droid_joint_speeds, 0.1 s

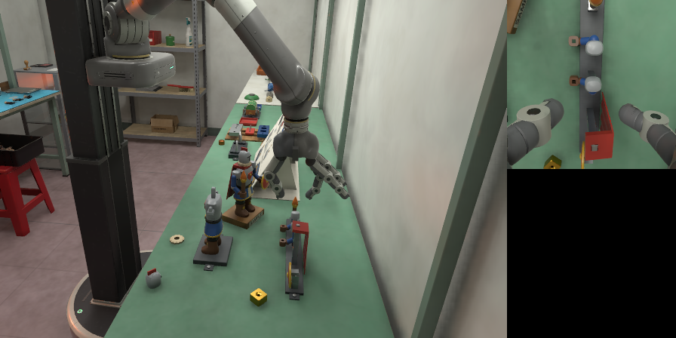R joints 40 62 14 76 -24 50 -40, 639 -318 982, 6 7 -100, 100 3 7, 54, tips 0 -40 176, 30 124 157, 0 38 178, -30 125 157. Torso joints 975. Camera 639 -1185 1425, -12 91 -41, 99 14 3

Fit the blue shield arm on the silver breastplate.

[-0.07, 0.31, -0.04, -0.24, 0.01, -0.09, 0.03, 0.65, 0.000, 0.000, 0.000, 0.000, 0.000, 0.000, 0.000, 0.000, 0.000, 0.000, 0.000, 0.000, 0.000]
